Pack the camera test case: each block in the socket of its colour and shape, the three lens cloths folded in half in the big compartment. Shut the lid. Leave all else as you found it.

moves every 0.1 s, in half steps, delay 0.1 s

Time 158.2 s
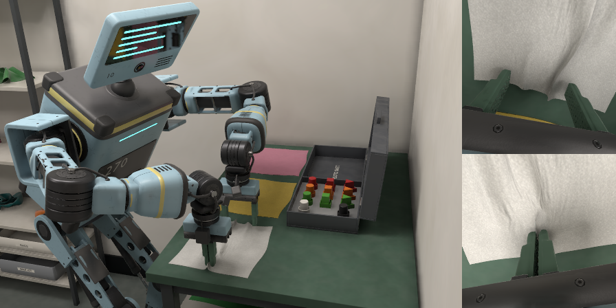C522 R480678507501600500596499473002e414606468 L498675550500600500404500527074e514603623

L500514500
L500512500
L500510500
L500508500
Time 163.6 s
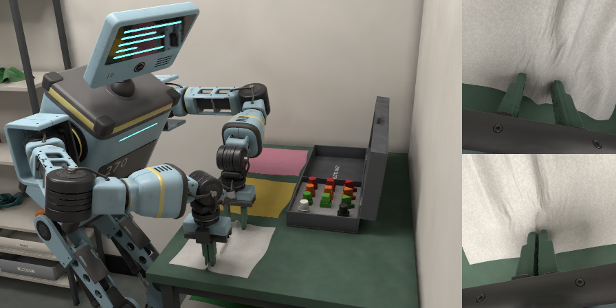C522 R480678507501600500596499473002e414606468 L495679550500600500404500528033e514604622

hold
L503504500498498499496
hold
L503504500500500500500
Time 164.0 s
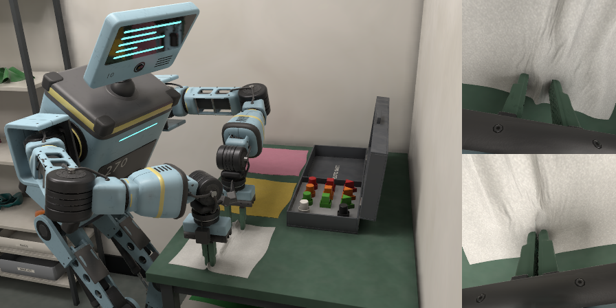C522 R480678507501600500596499473002e414606468 L495679550500600500404500527029e514604622

hold
L503504500500500500497
hold
hold
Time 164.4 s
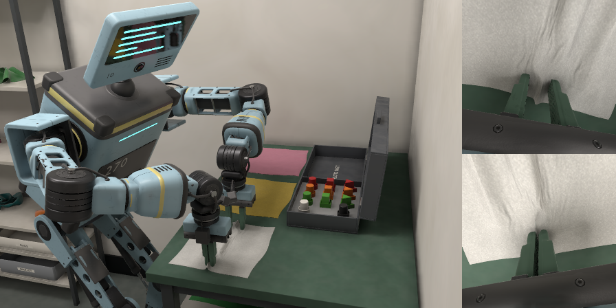C522 R480678507501600500596499473002e414606468 L495679550499600500404499527026e514604623

hold
hold
hold
L501504498500500500495
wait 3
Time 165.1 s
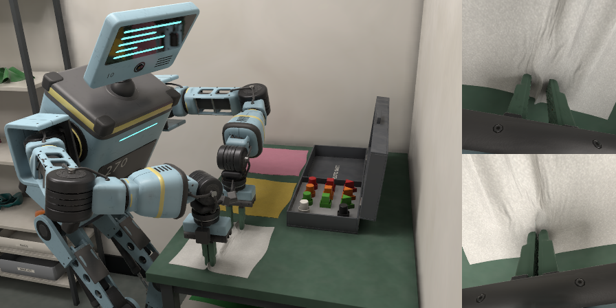C522 R480678507501600500596499473002e414606468 L495679550499600500404499527022e514605623

L500504500500500500496
hold
hold
hold
L503504500500500500493
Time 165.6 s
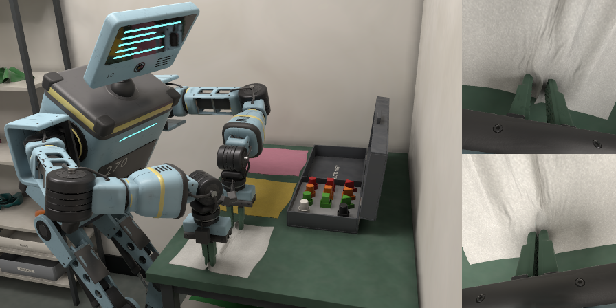C522 R480678507501600500596499473002e414606468 L495679550499600500404499527018e514605623

hold
hold
hold
L500504500501500498497
hold
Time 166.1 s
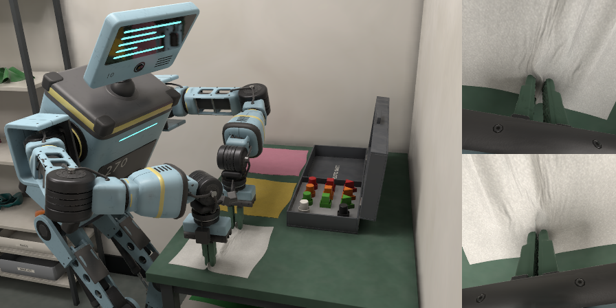C522 R480678507501600500596499473002e414606468 L495679550500600500404500527008e514605623

L500504500500500500500
hold
L500504500500500500497
hold
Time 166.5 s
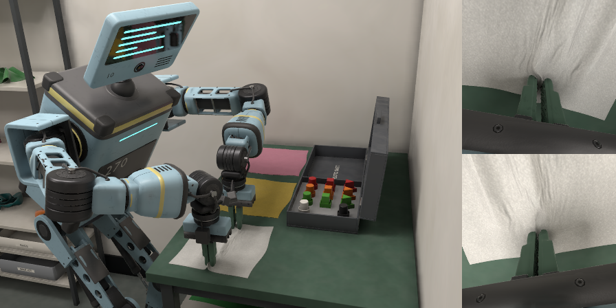C522 R480678507501600500596499473002e414606468 L495679550500600500404500527003e514604622

L500504500500500500504
hold
L500504500500500500495
hold
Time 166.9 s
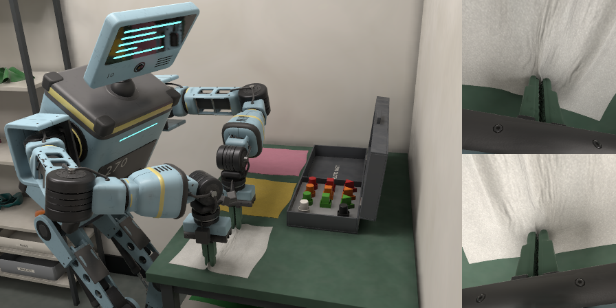C522 R480678507501600500596499473002e414606468 L495679550500600500404500527002e514604623

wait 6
R500500497 L500498500
R500494497 L500492500
R500490497 L503488500
R498486499 L502484501
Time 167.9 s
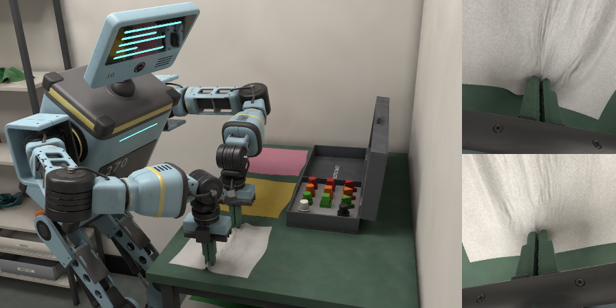C522 R480676506501600500596499473002e414606468 L495677550500600500404500527002e514604623

R500484500 L500484500
R500482500 L500484500
R500482500 L500482500e499482502
R500480500 L500480500
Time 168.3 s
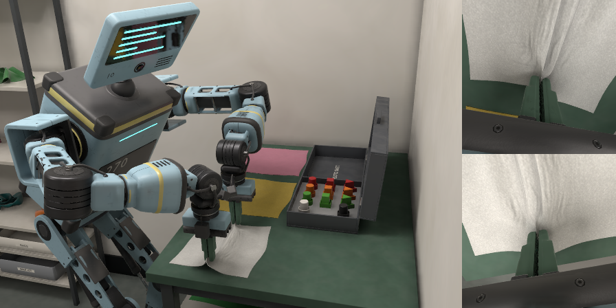C522 R480673506501600500596499473002e414604468 L495674550500600500404500527002e514602623

R500472500e499478502 L499472502
R500464500 L499464502
R502458501 L497458500
R500456500 L497458500
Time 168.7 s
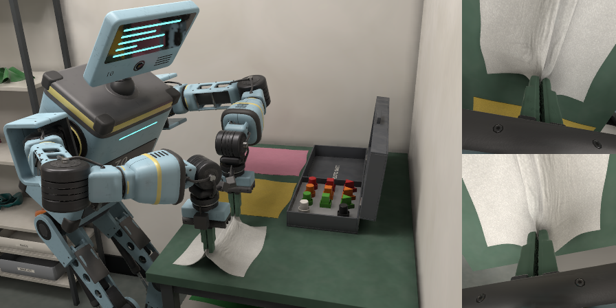C522 R480665506501600500596499473002e413600468 L495666550500600500404500527002e514597624

R500454500 L497454500
R500454500 L499452502
R500454500 L499454502
R500454500 L499454502
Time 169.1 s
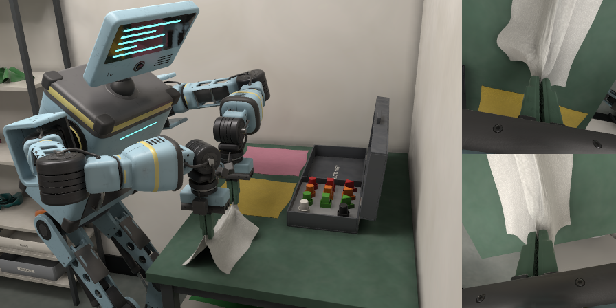C522 R480655506501600500596499473002e412595468 L495656550500600500404500527002e513592625

R502454501e500476506 L497456500
R500454500e500474506 L497454500e493476502
R500454500e500476506 L497454500e492472501
R500454500e500478506 L497452500e493474502
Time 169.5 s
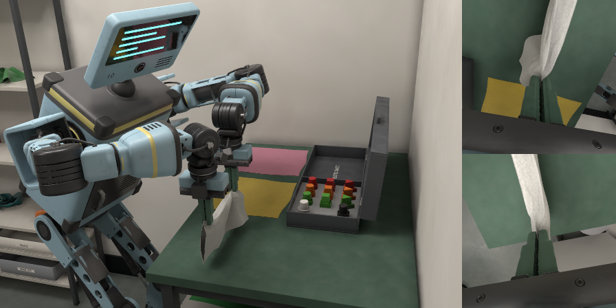C522 R480645506501600500596499473002e412590469 L494646550500600500404500527002e512587625

R502456501e500480506 L497456500e493478502
R500460500e500482506 L499460502e494482500
R500470500 L499472502e496486502
R500480500 L500480500
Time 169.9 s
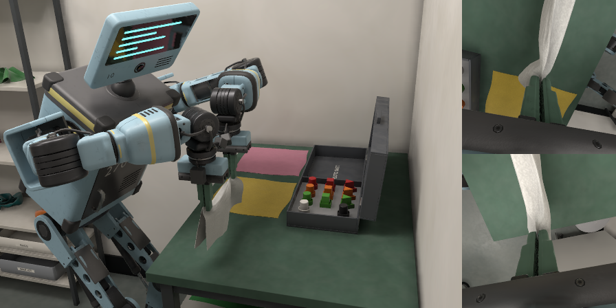C522 R480636507501600500596499472002e411586470 L494637551500600500404500527002e511583626

R500492500
hold
L500500500
hold
